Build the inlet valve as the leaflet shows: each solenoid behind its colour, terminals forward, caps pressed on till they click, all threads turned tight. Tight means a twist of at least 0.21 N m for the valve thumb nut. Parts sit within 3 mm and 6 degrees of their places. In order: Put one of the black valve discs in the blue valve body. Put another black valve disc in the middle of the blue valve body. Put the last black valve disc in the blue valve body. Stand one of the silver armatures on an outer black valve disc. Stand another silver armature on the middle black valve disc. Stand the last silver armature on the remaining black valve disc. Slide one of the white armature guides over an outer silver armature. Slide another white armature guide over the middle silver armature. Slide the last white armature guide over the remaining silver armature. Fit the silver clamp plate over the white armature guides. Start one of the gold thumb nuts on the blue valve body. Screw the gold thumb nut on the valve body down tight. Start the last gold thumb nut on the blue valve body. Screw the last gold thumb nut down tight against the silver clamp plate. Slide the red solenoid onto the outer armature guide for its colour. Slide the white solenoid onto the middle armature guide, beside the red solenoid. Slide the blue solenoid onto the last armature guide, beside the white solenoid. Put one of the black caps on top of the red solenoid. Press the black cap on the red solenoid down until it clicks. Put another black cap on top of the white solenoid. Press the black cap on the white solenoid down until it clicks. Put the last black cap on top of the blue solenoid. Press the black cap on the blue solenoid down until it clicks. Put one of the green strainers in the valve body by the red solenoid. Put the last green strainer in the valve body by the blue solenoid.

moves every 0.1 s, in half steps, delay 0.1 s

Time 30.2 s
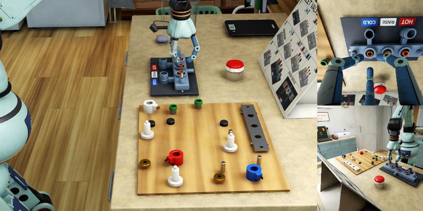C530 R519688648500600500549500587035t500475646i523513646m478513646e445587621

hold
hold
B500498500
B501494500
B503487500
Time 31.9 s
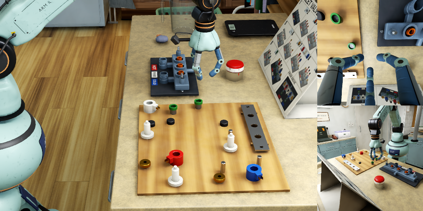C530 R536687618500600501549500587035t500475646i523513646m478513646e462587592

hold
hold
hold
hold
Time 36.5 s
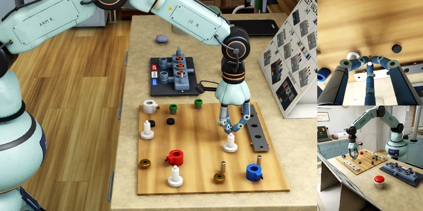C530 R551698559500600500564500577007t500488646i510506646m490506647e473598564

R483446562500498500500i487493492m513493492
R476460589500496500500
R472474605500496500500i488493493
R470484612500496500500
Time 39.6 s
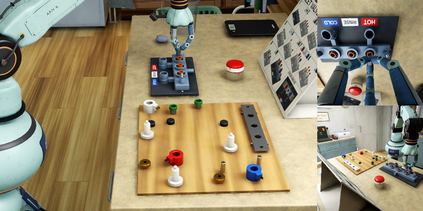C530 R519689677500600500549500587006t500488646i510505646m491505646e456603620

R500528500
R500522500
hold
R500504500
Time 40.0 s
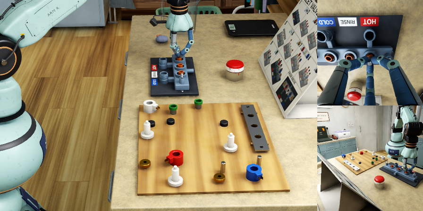C530 R518695676500600500549500587006t500488646i510505646m491505646e457605621

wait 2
Rt500507497i490494495m509495495
Rt500502499i497498498m503498498
Rt500499500i501501500m499501500
Rt500497500i503502500m497502500
Rt500495500i504502500m496502500
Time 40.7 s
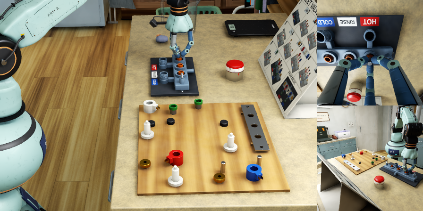C530 R518695676500600500549500587008t500487646i510506646m490506646e457605621

R500498500t500486500i512507500m487507500
R500482500t500489500m489506500
R500464497i508505500
R503450486
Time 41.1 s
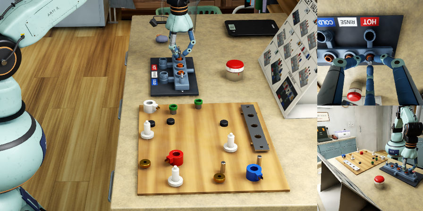C530 R518694676500600500549500587029t500476646i519511646m481511646e457604621

R506440469499502501500m499501501
R508450435499506501500t500500501
R513464405500508500500
R515480385500512500500
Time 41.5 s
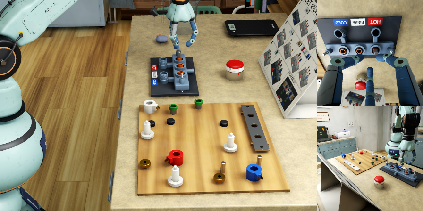C530 R520683669500600500551500586036t500474646i522513646m477513647e455596615

R517492378500516500500
R518500377499520501500
R520500376499522501500
R520500376499522501500
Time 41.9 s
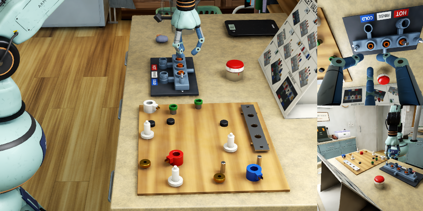C530 R523680643500600500560500580036t500474647i522513646m477513647e454584601

R517500378499522501500
R517500378500522500500
R518500377499522499500
R517500376497522500500
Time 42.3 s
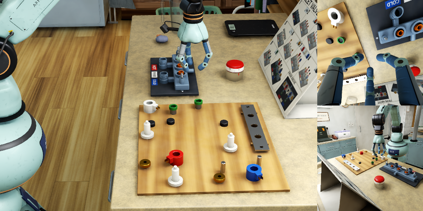C530 R528680616500600501573500568036t500474647i522513646m477513647e454578589

R518498377499522501500
R518500380499522501500
R517500378499522499500
R517500376499522499500
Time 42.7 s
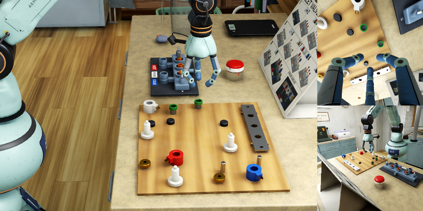C530 R532680589499600500583500555036t500474647i522513646m477513647e456576577

R518500377499522501500
R520500376499522501500
R518500377499522499500
R517500376499520499500
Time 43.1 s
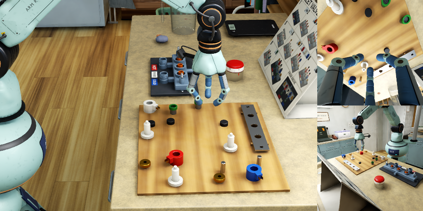C530 R536680562499600501591500540036t500474647i522513646m477513647e458578566

R517500376497518500500
R517508381497512500500
R517518387499508499500
R514536409
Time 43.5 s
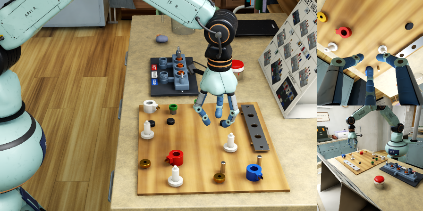C530 R540680535500600500596500528036t500474647i522513646m477513647e462583554

R510552439499502499500
R504550470
R503538492
R500522500
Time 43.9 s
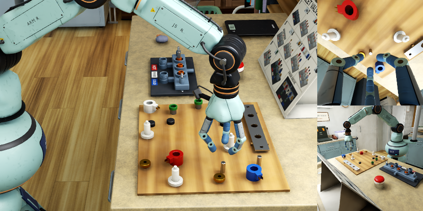C530 R542690520500600500597500526036t500474647i522513646m477513647e467591546

hold
hold
R501500501
hold
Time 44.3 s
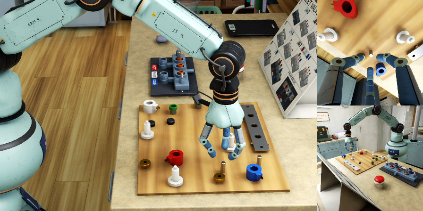C530 R542693520500600500597500526036t500474647i522513646m477513647e467592546

hold
hold
R501516501t500506500i497498501m505497500
R503530503
R503538503t500506500i496498501m505497500
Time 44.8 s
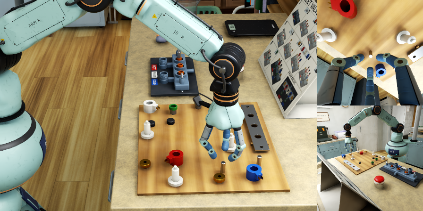C530 R542695520500600500597500526032t500476647i522512647m479512647e468593546

R501538501t500506500i495497500m505497500
R500532500t500506500i495497500m505497500
R499520499t500506500i494497500m505497500
Rt500506499i495497499m505497499
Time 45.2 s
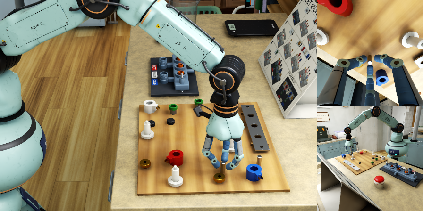C530 R542702521500600500597500526019t500484647i516509647m485509647e470597546

R500502500t500506499i494497499m505497499
Rt500505500i495497500m505497500
Rt500502500i496497500
Rt500503498i496497497m505497497
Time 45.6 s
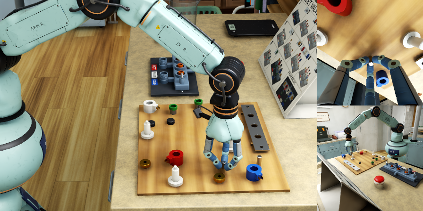C530 R542703521500600500597500526009t500489647i512507647m489506647e470597545

Rt500507495i490494493m510495493
Rt500511493i486493490m514492490
Rt500510495i487493492m513493492
R500492500
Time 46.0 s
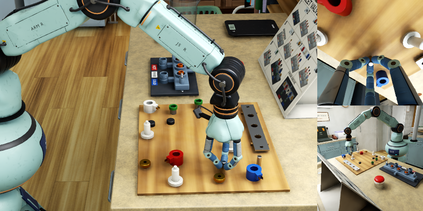C530 R542703521500600500597500526006t500490646i511506646m490506646e470597545

R500474500m512493493
R499456510
R496442527
R490442555501496501500
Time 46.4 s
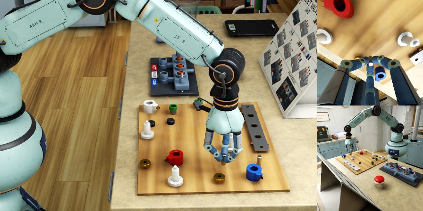C530 R542696522500600500597500526006t500490646i511506646m490505646e469595546

R486456585501490501500
R483470608500484503500
R483480619499480501500
R482488623500478500500
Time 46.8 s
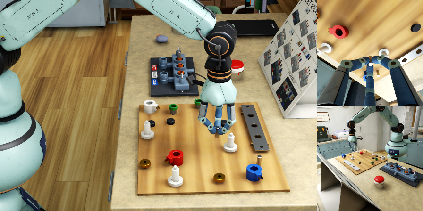C530 R539687542500600500594500534006t500490646i511506646m490505646e464585555

R480490622501476501500
R480488619501476501500
R480488622501476501500
R482488623501474501500
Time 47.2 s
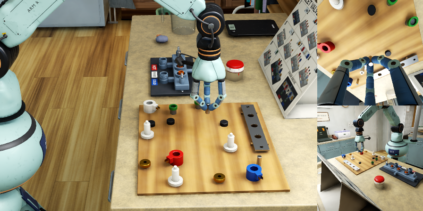C530 R535685568500600499586501551006t500490646i511506646m490506646e459579568

R482488623503474500500
R482490620503476500500
R480488622500476500500
R480488619500476500500
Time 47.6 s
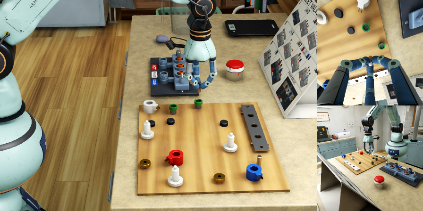C530 R530682595500600500575501566006t500490646i511506646m490506646e456577579

R480488622501476501500
R480490619501476501500
R482488620503476500500
R482488620503476500500
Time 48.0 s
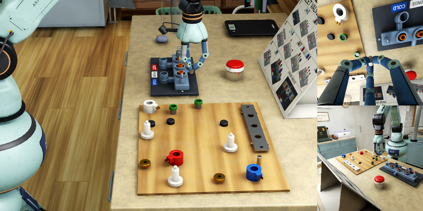C530 R526680622500600499561501579006t500490646i511506646m490506646e454578590

R480490619500478500500
R482494620500482500500
R482502617503486500500
R485518598503492500500
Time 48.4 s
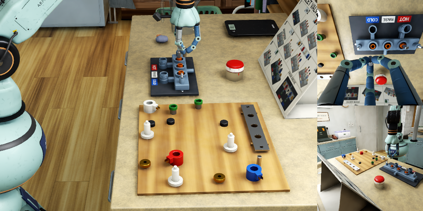C530 R522678648500600499549501587006t500490646i511506646m490506646e453583602

R489538571
R493548541i487494493
R497546517
R500530503
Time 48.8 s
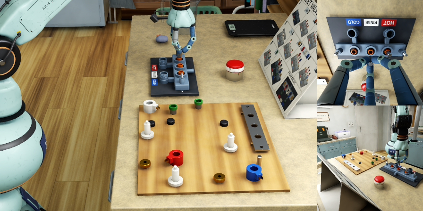C530 R519686662500600500547501589006t500490646i511506646m490506646e455592611

R501514499
hold
hold
hold
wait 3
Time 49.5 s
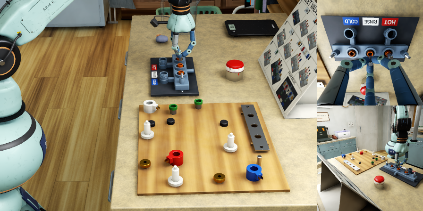C530 R519689662500600500547500588006t500490646i511506646m490506646e456593612

R497508500
R496518499
R496524499
R499524499
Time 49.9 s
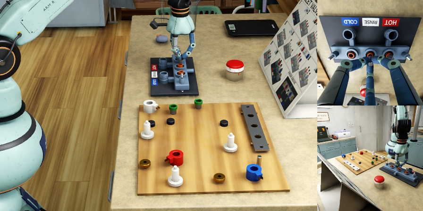C530 R519691662500600500547500588006t500490646i511506646m490506646e456593612

R500518500
R500512500
R500508500
hold
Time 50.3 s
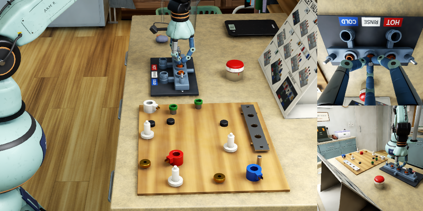C530 R519695662500600500547500588006t500490646i511506646m490506646e457595613

hold
Rt500507496i490496495m509494495
R500500500500498500500t500502499i497499499m503498499
Rt500499500i501500500m499501500
Rt500497500i503501500m497502500
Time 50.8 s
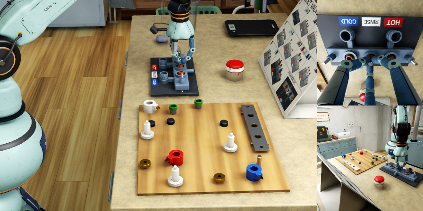C530 R519695662500600500546500589008t500489646i511507646m490506646e457595613

R500500500t500495500i504502500m496503500
R500498500t500485500i512507500m488507500
R500484500i510506500m490506500
R500470500t500491500i507504500
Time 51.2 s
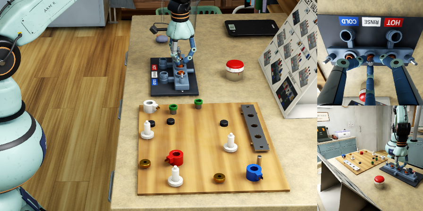C530 R519695662500600500546500589024t500480646i518510646m483510646e457595613

R500464500
R500470500
R500480500
hold
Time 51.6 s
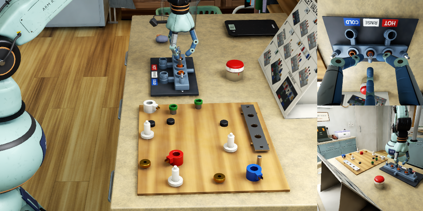C530 R519688662500600500546500589035t500474646i523513646m478513646e455592612

hold
hold
B500500502
B500500507
B500500515
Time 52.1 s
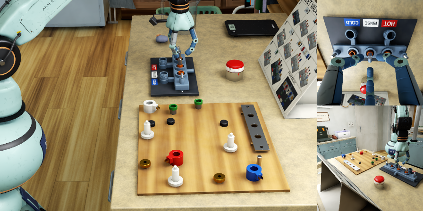C530 R518687662500600500545500589035t500474646i523513646m478513646e455592612

B500500524
B500500532
B500500539
B501500545
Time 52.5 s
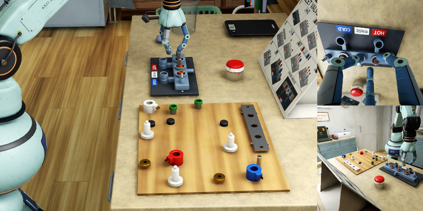C530 R510688672500600500538500592035t500474646i523513646m478513646e452592616

B501500552
B500500559
B500500565
B501501568
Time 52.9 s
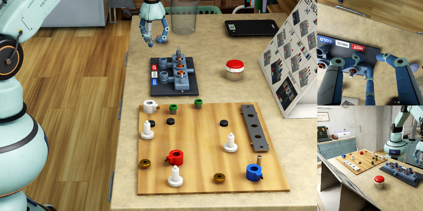C530 R492688690500600500522500598035t500474646i523513646m478513646e444592624

R500500500500502500500 B501501572
B500500575
B500500579
B501500581
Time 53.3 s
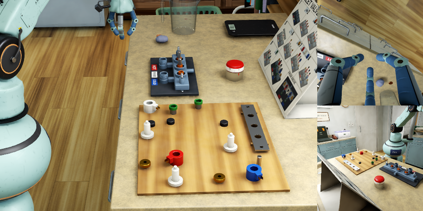C530 R462688708500600500501500600035t500474646i523513646m478513646e430592633

B501500583
B501500583
B500500581
B500500579
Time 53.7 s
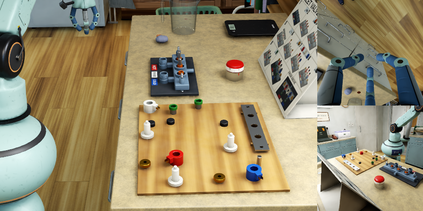C530 R425688720500600500476500597035t500474646i523513646m478513646e413592640

B500500578
B501500575
B501500570
B501500567
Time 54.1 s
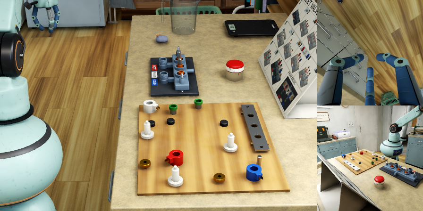C530 R389687723500600500454500589035t500474646i523513646m478513646e396592642

B500500561
B500500555
B500500548
B501500542
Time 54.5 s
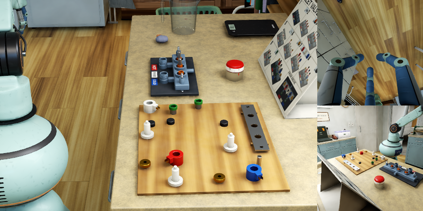C530 R361687719500600500438500579035t500474646i523513646m478513646e382592641

B501500535
B500500528
B500500519
B500500511
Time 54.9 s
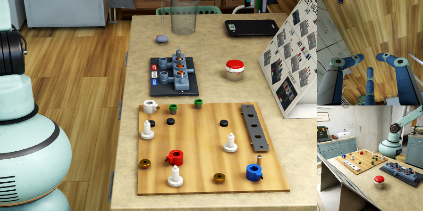C530 R346688715500600500431500572035t500474646i523513646m478513646e374592639

hold
hold
hold
hold
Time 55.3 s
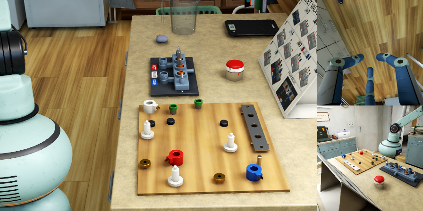C530 R345688714500600500430500571035t500474646i523513646m478513646e373592639

R517500489
R537500477
R559498463
R578496450
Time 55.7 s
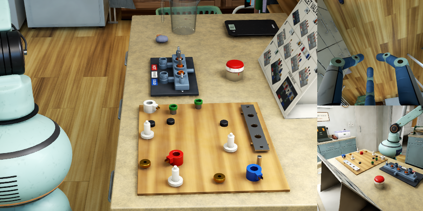C530 R350688711500600500430500571035t500474646i523513646m478513646e375589637

R592496442500502500500
R600496436
R602498432499502499500
R602498432499502499500
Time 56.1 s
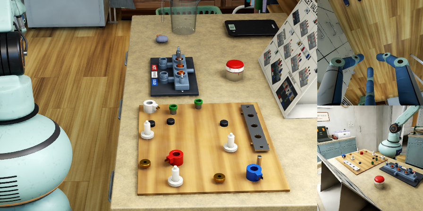C530 R371687698499600500431499572035t500474646i523513646m478513646e385576628

R602498432499504499500
R600496433
R602496432499504499500
R603498431499504499500
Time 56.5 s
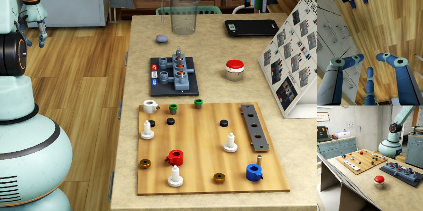C530 R393686683499600500432499574035t500474646i523513646m478513646e394567618

R600498431499504499500
R599496429499504499500
R600496428499504499500
R599498429499504499500
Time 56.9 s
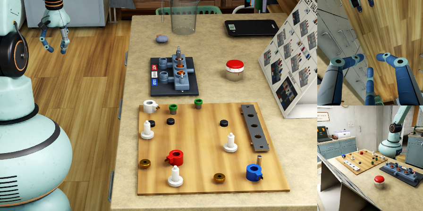C530 R415686668499600501435499576035t500474646i523513646m478513646e402561609

R600498428497504497500
R599496429499504496500
R597496428500504497500
R599498426499504499500
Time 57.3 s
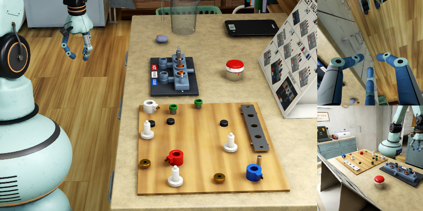C530 R437685652499600501437499578035t500474646i523513646m478513646e408558601

R597498425499504499500
R599498423497506497500
R599496423
R596496423499504499500
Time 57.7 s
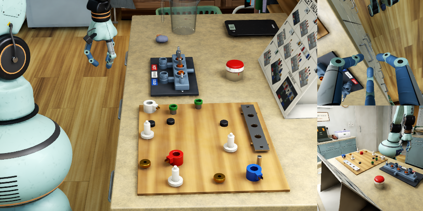C530 R458684635499600501440499580035t500474646i523513646m478513646e415557596

R597498422499504499500
R597498422497504497500
R597496419497504497500
R595496419499504499500
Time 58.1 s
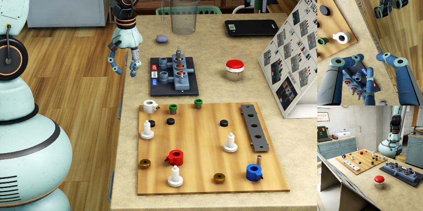C530 R479684618499600500442499582035t500474646i523513646m478513646e423558592

R596496421499504499500
R596496421499504499500
R595498419499504499500
R593498418497504497500
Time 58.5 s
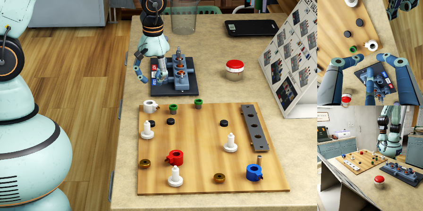C530 R499683600499600501445499583035t500474646i523513646m478513646e435561587

R592496416497504497500
R593496415499506499500
R592498416
R590498415499504499500
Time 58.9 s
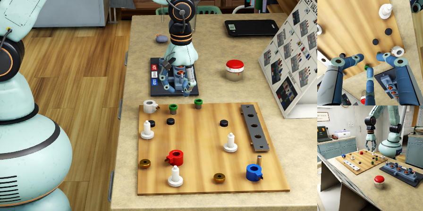C530 R519682582499600501448499585035t500474646i523513646m478513646e448566580

R588496412499504499500
R585496412499504499500
R582496409499504499500
R580498408
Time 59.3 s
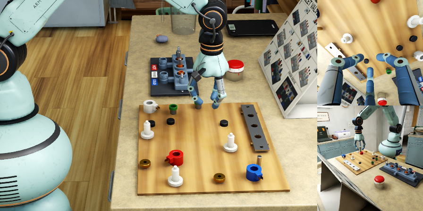C530 R539681562499600500450499587035t500474646i523513646m478513646e461575571

R578498405499502499500
R575500402
R572508402499502499500
R568518407
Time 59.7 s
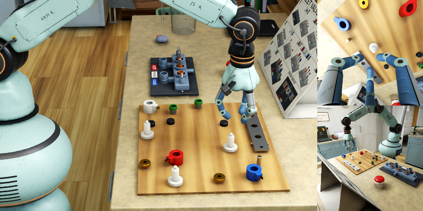C530 R555681542499600500451499587035t500474646i523513646m478513646e473589559

R555534425
R541546448
R523548475
R508540492
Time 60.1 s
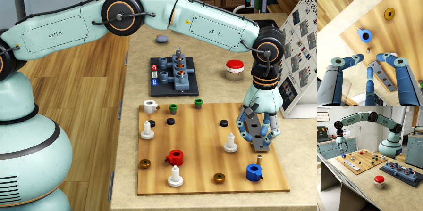C530 R566689527499600500452499588035t500474646i523513646m478513646e483609548

R501522499
hold
hold
hold
